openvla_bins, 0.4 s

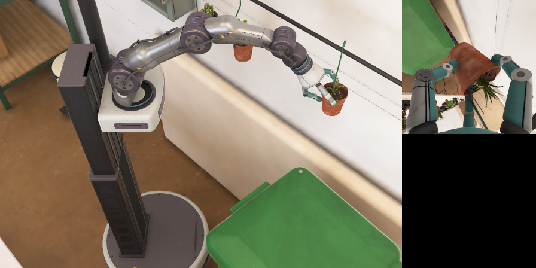R 363 -110 1427, 64 58 51, 73 -26 -63, 63, tips 0 -27 122, 39 23 123, -37 22 123. Camera 2403, -6 -62 -78

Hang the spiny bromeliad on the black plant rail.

131 136 141 128 128 127 103 128 128 128 127 128 128 128 128 128
